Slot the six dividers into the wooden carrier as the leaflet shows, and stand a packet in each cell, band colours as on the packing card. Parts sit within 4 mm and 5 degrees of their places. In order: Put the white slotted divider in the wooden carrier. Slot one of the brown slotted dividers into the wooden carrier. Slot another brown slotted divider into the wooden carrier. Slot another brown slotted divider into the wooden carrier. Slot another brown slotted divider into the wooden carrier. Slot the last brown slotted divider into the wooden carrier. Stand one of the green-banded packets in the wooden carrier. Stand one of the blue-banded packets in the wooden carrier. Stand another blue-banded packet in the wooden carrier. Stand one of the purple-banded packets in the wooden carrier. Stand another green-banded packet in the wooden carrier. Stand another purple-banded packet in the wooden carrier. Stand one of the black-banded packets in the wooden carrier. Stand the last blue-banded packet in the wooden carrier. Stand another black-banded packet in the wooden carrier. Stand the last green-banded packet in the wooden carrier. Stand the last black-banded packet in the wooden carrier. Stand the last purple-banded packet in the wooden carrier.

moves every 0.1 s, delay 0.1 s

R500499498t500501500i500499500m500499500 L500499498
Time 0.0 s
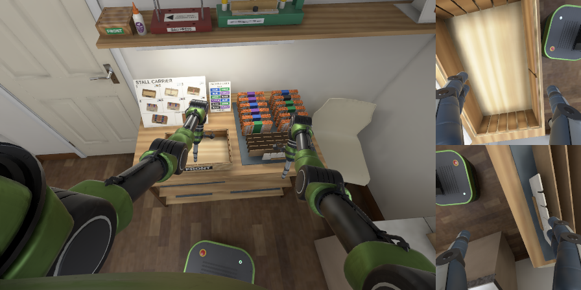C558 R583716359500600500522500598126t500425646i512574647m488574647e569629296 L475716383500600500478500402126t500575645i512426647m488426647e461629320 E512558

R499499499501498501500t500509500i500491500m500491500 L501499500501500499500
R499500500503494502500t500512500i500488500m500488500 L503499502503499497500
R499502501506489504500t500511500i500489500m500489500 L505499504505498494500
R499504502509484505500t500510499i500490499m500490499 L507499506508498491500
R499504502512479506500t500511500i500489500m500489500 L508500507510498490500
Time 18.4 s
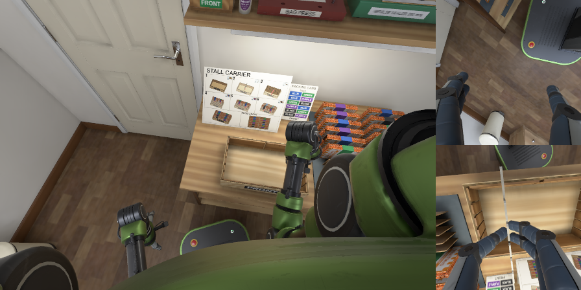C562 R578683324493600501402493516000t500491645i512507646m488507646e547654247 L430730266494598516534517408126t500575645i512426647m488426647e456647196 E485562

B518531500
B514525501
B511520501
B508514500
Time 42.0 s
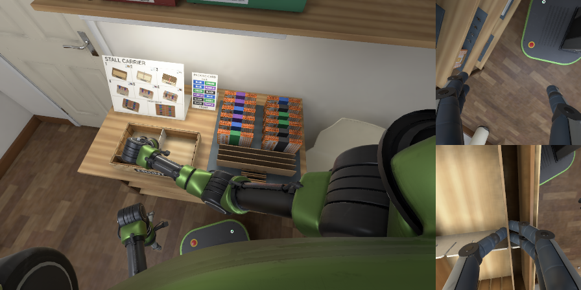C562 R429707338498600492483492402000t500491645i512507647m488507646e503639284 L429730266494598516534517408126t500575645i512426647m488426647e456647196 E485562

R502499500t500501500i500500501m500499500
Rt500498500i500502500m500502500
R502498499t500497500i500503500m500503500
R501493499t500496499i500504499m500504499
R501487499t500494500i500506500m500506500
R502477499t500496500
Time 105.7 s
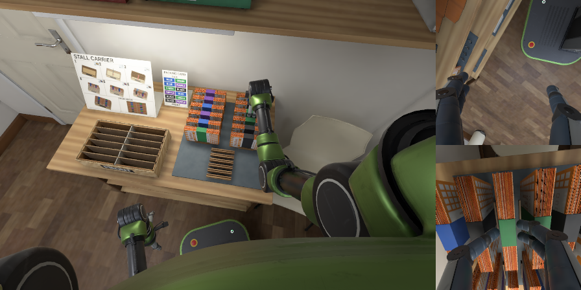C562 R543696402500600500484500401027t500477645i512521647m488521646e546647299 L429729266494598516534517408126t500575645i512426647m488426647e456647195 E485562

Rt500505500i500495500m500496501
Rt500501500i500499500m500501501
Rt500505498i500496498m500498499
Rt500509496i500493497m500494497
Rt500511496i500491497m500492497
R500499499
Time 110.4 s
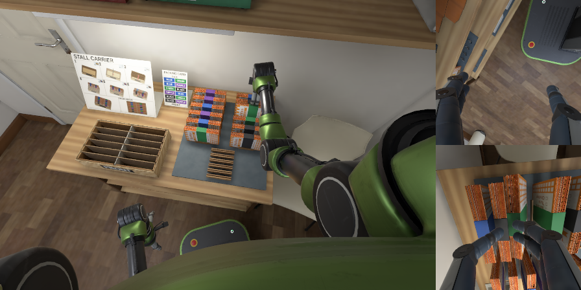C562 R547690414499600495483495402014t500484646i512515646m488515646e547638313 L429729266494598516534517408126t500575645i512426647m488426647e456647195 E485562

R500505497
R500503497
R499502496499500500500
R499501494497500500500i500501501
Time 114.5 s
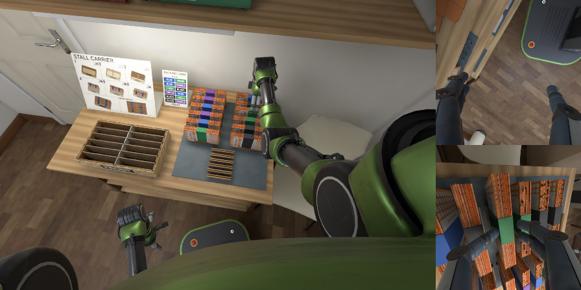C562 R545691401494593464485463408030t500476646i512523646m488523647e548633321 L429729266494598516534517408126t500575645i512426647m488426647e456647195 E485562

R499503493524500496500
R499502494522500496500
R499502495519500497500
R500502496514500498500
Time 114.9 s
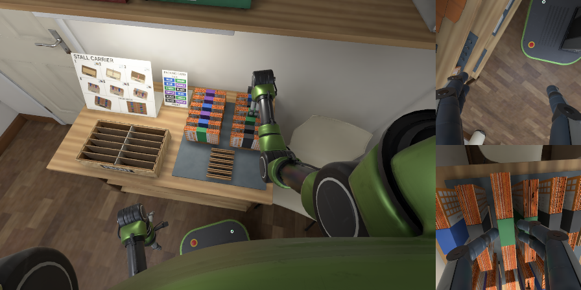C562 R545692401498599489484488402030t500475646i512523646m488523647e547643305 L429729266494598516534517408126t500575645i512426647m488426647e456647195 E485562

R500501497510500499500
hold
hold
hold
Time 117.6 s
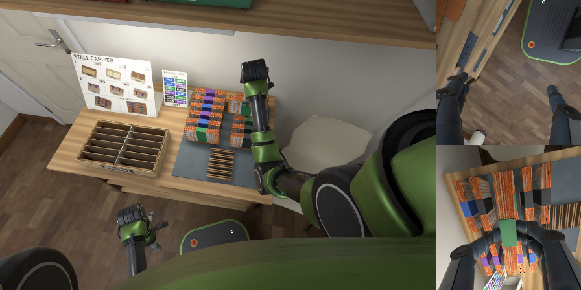C562 R531665393501600503476503403020t500481645i512518646m488518647e542647298 L429729266494598516534517408126t500575645i512426647m488426647e456647195 E485562

R438499469498506499500
R438499469498506499500
R439499469498506500500
R443498471498505500500
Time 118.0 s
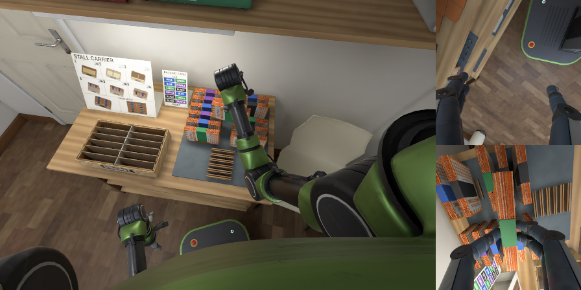C562 R514665385502600501471502404020t500481645i512518646m488518647e536647295 L429729266494598516534517408126t500575645i512426647m488426647e456647195 E485562

R450499474498504500500
R460499479498503500500
R470499484498503500500
R481498490
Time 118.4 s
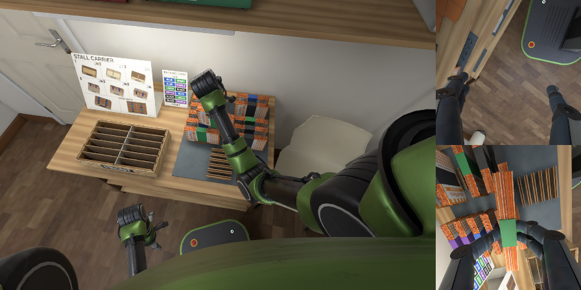C562 R496665376503600499466500406020t500481645i512518646m488518647e529647293 L429729266494598516534517408126t500575645i512426647m488426647e456647195 E485562

hold
hold
hold
hold
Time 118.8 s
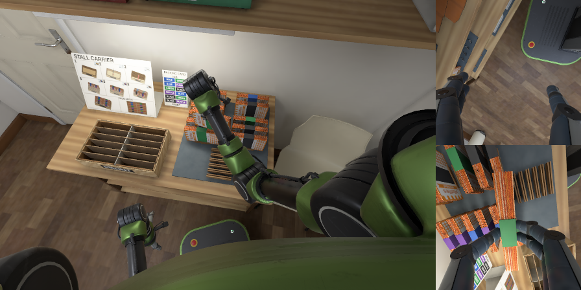C562 R492665374502600498465499406020t500481645i512518646m488518647e527646294 L429729266494598516534517408126t500575645i512426647m488426647e456647195 E485562

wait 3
R502499500
hold
hold
R501499499
hold
hold
B502503502
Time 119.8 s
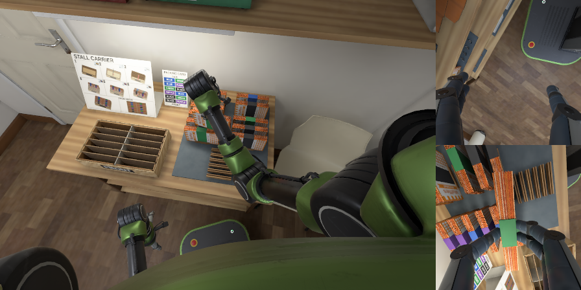C562 R493665375502600498465499406020t500481645i512518646m488518647e527646294 L429729266494598516534517408126t500575645i512426647m488426647e456647195 E485562

B506511506
B513523513
B520535519
B525544524
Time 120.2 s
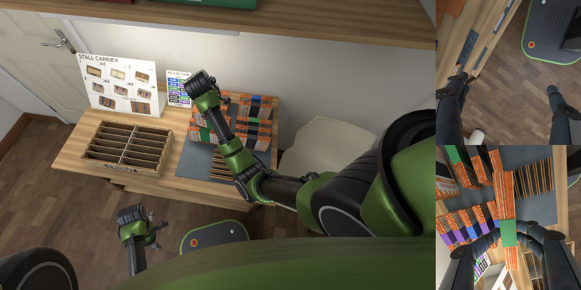C562 R491665375502600498465499406020t500481645i512518646m488518647e524646294 L428729266493598516534518408126t500575645i512426647m488426647e453647196 E485562

B528551528
B529554530
Rt500510497 B528553530
B526549528
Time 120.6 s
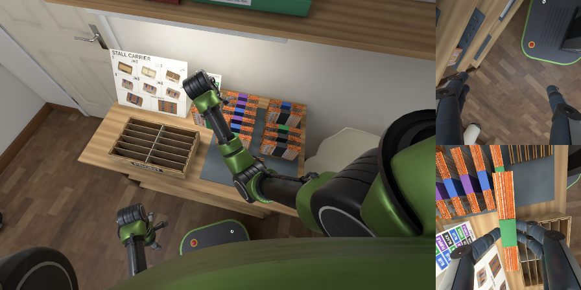C562 R492665375502600498465499406020t500481645i512518646m488518647e523646294 L429730266494598516534517408126t500575645i512426647m488426647e453647195 E485562

B524542524
B519533519
B513523513
R504499499 B506511506
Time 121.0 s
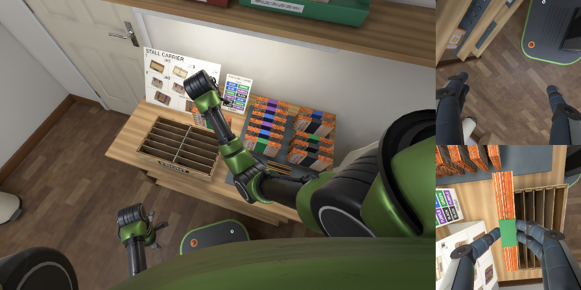C562 R494665374503600498465499406020t500481645i512518646m488518647e527646294 L430730266494598516534517408126t500575645i512426647m488426647e456647195 E485562

hold
hold
hold
hold
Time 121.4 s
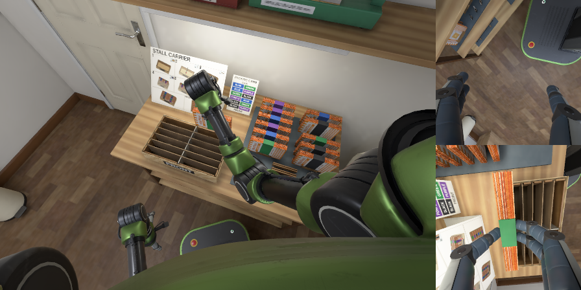C562 R493665374502600498465499406020t500481645i512518646m488518647e528646293 L430729266494598516534517408126t500575645i512426647m488426647e456647195 E485562

hold
hold
hold
hold
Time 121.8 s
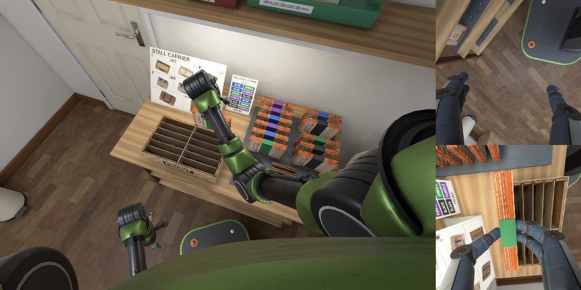C562 R493665375503600498465499406020t500481645i512518646m488518647e528646294 L430730266494598516534517408126t500575645i512426647m488426647e456647195 E485562

hold
hold
hold
hold
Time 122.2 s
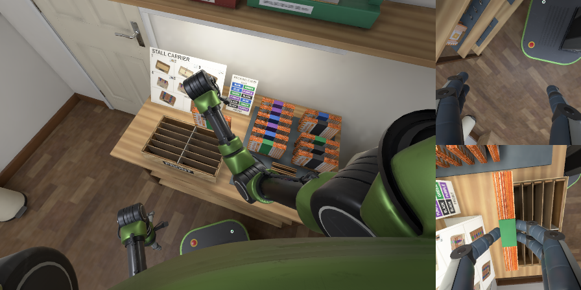C562 R493665375502600498465499406020t500481645i512518646m488518647e527646294 L429729266494598516534517408126t500575645i512426647m488426647e456647195 E485562

R497506498
R495513498499499500500
R495521498498499499500
R495525499498499497500
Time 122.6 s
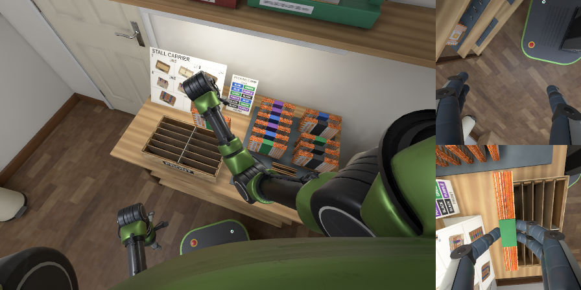C562 R492667374503600498465499406020t500481645i512518646m488518647e527646293 L429729266494598516534517408126t500575645i512426647m488426647e456647195 E485562

R496525500
R497523500499500497500
R498519500
R498516500
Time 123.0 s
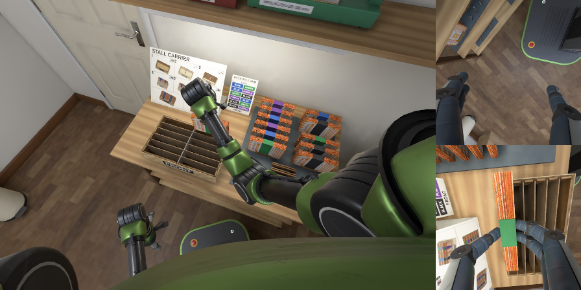C562 R491675375505600496466498406020t500481645i512518646m488518647e527646293 L429729266494598516534517408126t500575645i512426647m488426647e456647195 E485562

R497513500
R497512500501500501500
R500513499502500503500
R504517497502500505500
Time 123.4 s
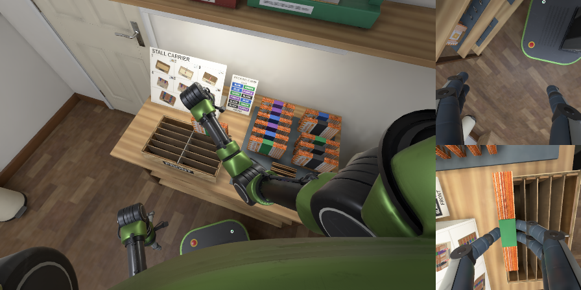C562 R490680375506600495465498406020t500481645i512518646m488518647e527647292 L429729266494598516534517408126t500575645i512426647m488426647e456647195 E485562

R508522496502500506500
R508526496502500506500
R506527498
R504528498
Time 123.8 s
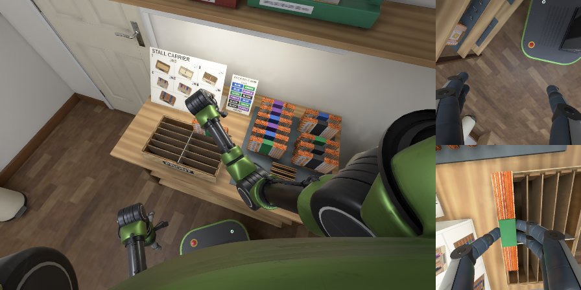C562 R491686374501600497465498406020t500481645i512518646m488518647e530649288 L429729266494598516534517408126t500575645i512426647m488426647e456647195 E485562

R502525499
R501521499
R500513499
R500506499
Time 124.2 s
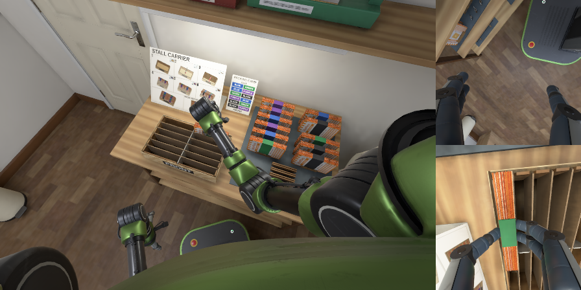C562 R492695374499600498465498406020t500481645i512518646m488518647e532650286 L429729266494598516534517408126t500575645i512426647m488426647e456647195 E485562

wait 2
Rt500508497i500493498m500492497
R501499499t500503499i500498499m500497499
Rt500499500i500501500m500501500
R501497499t500498500i500502500m500502500
R501493499t500497500i500503500m500504500
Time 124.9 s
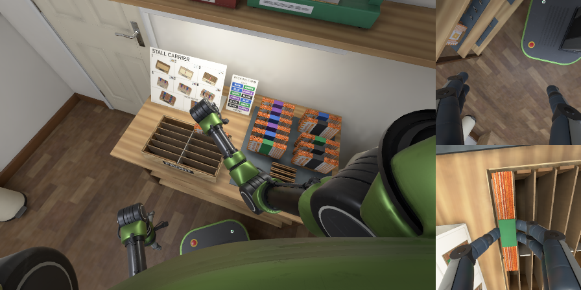C562 R492697374499600498466498406022t500480645i512519646m488519647e532650286 L429729266494598516534517408126t500575645i512426647m488426647e456647195 E485562

R501486499t500497500i500503500
R503476500i500502500
R508469501
R521472504m500501500
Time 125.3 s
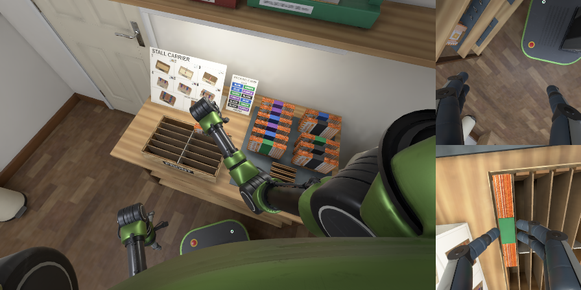C562 R492693374499600498466498406028t500477646i512522646m488522647e532650286 L429729266494598516534517408126t500575645i512426647m488426647e456647195 E485562

R537480508i500501500
R553489511
R563495514
R569498515
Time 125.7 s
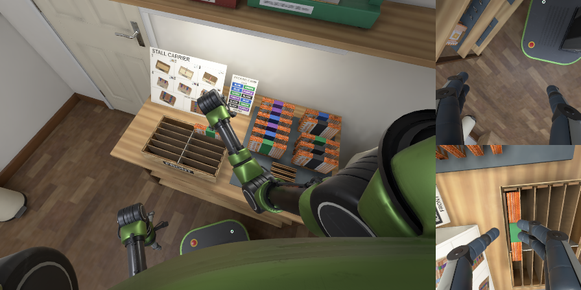C562 R501686376499600498465498406029t500476646i512523646m488523647e535650287 L429729266494598516534517408126t500575645i512426647m488426647e456647196 E485562

R572499515501500499500
R573499515
R574499515
R574499516
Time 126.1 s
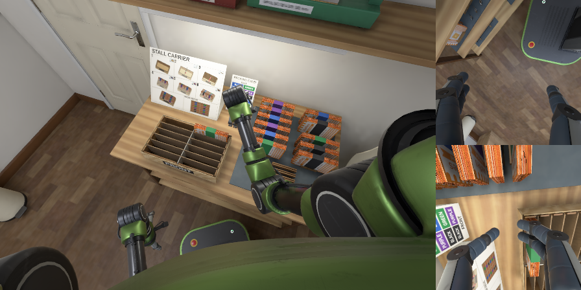C562 R523685381499600498466498406030t500476646i512523646m488523647e541651286 L429729266494598516534517408126t500575645i512426647m488426647e456647195 E485562

R574499516
R573499516501500499500
R572500515
R567500514
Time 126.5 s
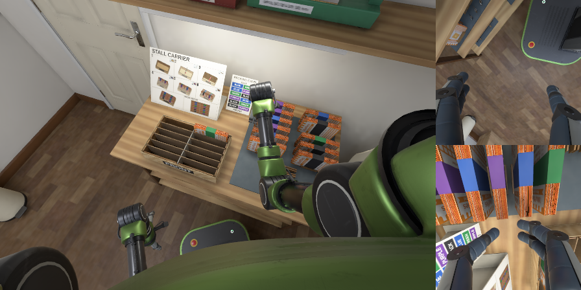C562 R547685387499600499466498406030t500476646i512523646m488523647e547651287 L429729266494598516534517408126t500575645i512426647m488426647e456647195 E485562

R560501512
R546505509
R532509506501500499500
R518508503
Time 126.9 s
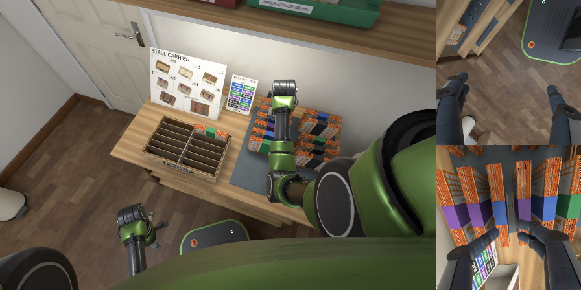C562 R566686391499600499466499406030t500476646i512523646m488523647e552650291 L429729266494598516534517408126t500575645i512426647m488426647e455647195 E485562

hold
hold
hold
hold
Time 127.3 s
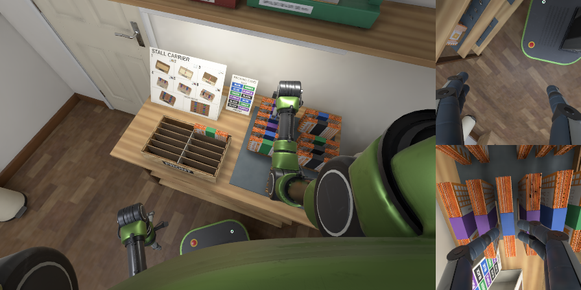C562 R571688392500600500466500406030t500476646i512523646m488523647e553649291 L429729266494598516534517408126t500575645i512426647m488426647e455647195 E485562

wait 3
R499499499
hold
hold
R500507499
R500515500
R500521499
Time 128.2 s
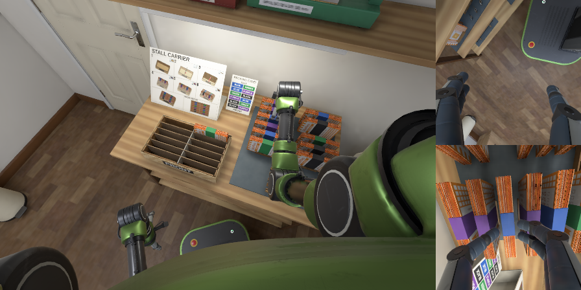C562 R571690392500600500466500406030t500476646i512523646m488523647e553650291 L429729266494598516534517408126t500575645i512426647m488426647e455647195 E485562

R500522499
R500515499
hold
hold
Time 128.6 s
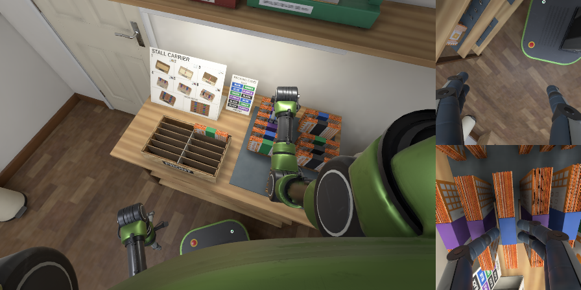C562 R571696392500600500466500406030t500476646i512523646m488523647e553650291 L429729266494598516534517408126t500575645i512426647m488426647e455647195 E485562

R499501499
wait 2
Rt500504500i500497500m500496500
R500500499t500505500i500496500m500495500
Rt500505500i500496500m500495500
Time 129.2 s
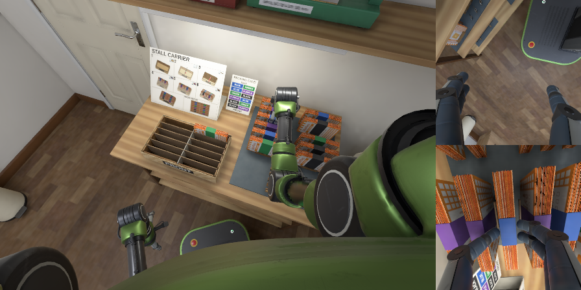C562 R571696392500600500466500406026t500478646i512521646m488521647e553650291 L429729266494598516534517408126t500575645i512426647m488426647e455647196 E485562

Rt500505500i500496500m500495500
Rt500502499i500499500m500498499
Rt500506498i500496499m500495498
Rt500510496i500493498m500492497
Rt500511496i500493497
R500498499t500511496i500492497m500491497
R500492499
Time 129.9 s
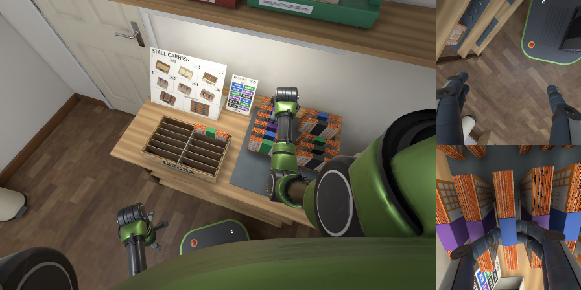C562 R571696392500600499466499406020t500481645i512519646m488519646e553650291 L429729266494598516534517408126t500575645i512426647m488426647e455647196 E485562

R500483499
R500473499501500500500
R499464498502500500500
R499454497503501499500
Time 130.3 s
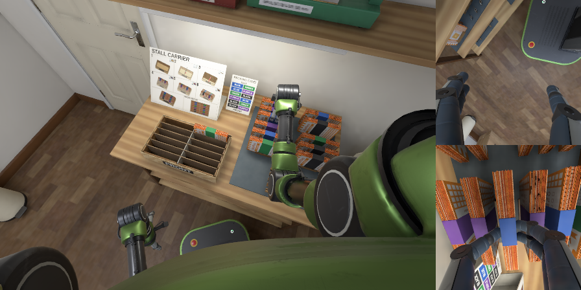C562 R571691392500600500466500406020t500481645i512519646m488519646e553650291 L429729266494598516534517408126t500575645i512426647m488426647e455647195 E485562

R498445495503502499500
R494441495504502499500
R487444494503502499500
R474456495
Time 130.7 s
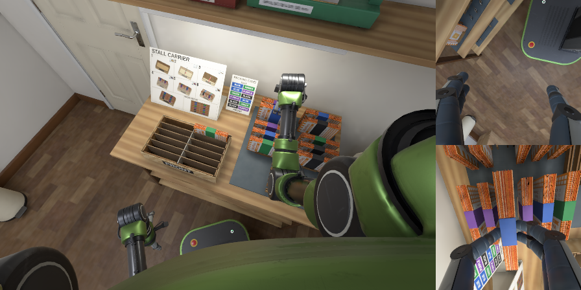C562 R570675391501600504464504407020t500481645i512519646m488519646e553649292 L429729266494598516534517408126t500575645i512426647m488426647e455647195 E485562

R460469496501501499500
R446482497
R437491498500500500500
R432496498
